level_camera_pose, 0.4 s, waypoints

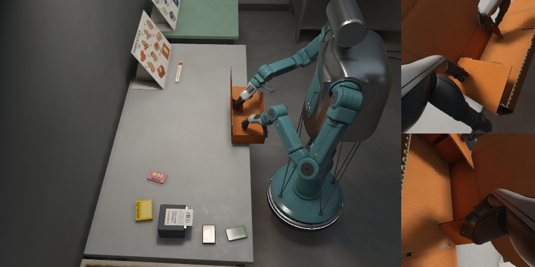R 181 1427 1431, -39 91 12, -64 -18 -74, 0, tips 12 40 123, 20 51 126, 5 54 126. L 243 1380 1202, 6 100 0, 84 -5 -54, 94, tips 15 8 124, 21 -102 125, 5 -100 125. Base. Camera 1485, -1 76 65, 100 2 0
R545857608461591512436482426000t500500500i500500500m500500500 L561845550506600500584495446094t500500500i500500500m500500500 B500500500

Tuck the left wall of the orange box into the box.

Rt505525488i499479490m500489494 L560845550506600500584495445094t500497500i500503500m499499499
